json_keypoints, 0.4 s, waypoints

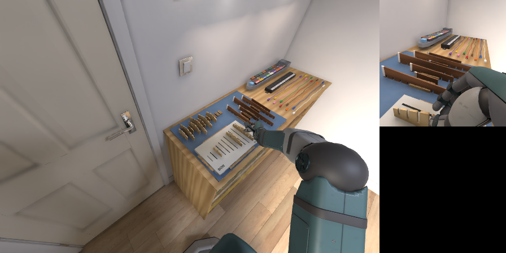R 601 466 903, 4 59 -80, 100 3 7, 7, tips 14 36 125, 21 58 126, 4 58 126. Base. Head 52 49. Camera -11 234 1562, 41 52 -75, 78 -62 0
{"arm": {"points": [596.2, 394.7, 999.5, 587.2, 465.6, 902.2, 614.3, 466.4, 904.0], "thumb": [14.2, 35.6, 124.6], "index": [21.5, 57.5, 125.5], "middle": [3.7, 57.9, 126.0]}, "base": [0.0, 0.0, 0.000], "head": [0.900, 0.849]}

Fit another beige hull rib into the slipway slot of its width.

{"arm": {"points": [582.9, 433.5, 1014.9, 567.9, 512.7, 924.4, 601.6, 513.4, 925.7], "thumb": [15.2, 32.6, 124.5], "index": [21.5, 61.5, 125.5], "middle": [3.7, 61.4, 125.1]}}
